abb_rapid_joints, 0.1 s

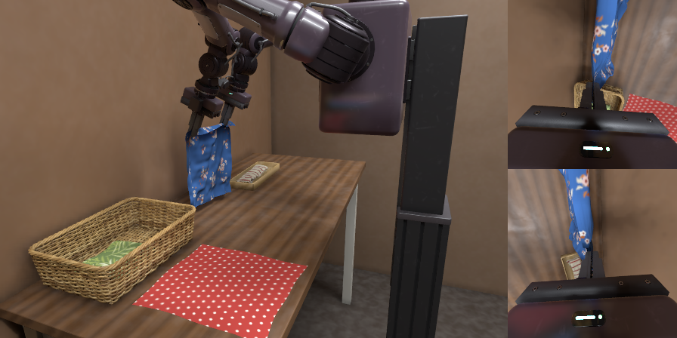R joints 117 47 -113 114 -70 -7 65, 530 -188 288, 41 0 -91, 91 0 41, 2. L joints 119 13 -115 101 -66 1 88, 529 14 288, 41 0 -91, -91 0 -41, 2. Torso joints 782. Base. Camera -73 930 489, 39 -88 -29, -92 -40 -3
T_ROB_R: MoveAbsJ [116.7,46.8,-113.3,113.7,-69.5,-6.9,65.2], vmax, fine, tool0;
T_ROB_R: g_MoveTo 1.8;
T_ROB_L: MoveAbsJ [119.1,12.5,-114.6,100.9,-66.2,0.5,87.7], vmax, fine, tool0;
T_ROB_L: g_MoveTo 2.0;
Set_torso [781.7];
Set_base [0.0,0.0,0.0];

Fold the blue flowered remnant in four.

T_ROB_R: MoveAbsJ [114.9,47.5,-114.0,115.6,-69.2,-8.2,66.1], vmax, fine, tool0;
T_ROB_R: g_MoveTo 2.9;
T_ROB_L: MoveAbsJ [117.5,12.7,-115.2,103.0,-65.5,-0.6,89.5], vmax, fine, tool0;
T_ROB_L: g_MoveTo 2.5;
Set_base [0.0,0.1,0.0];
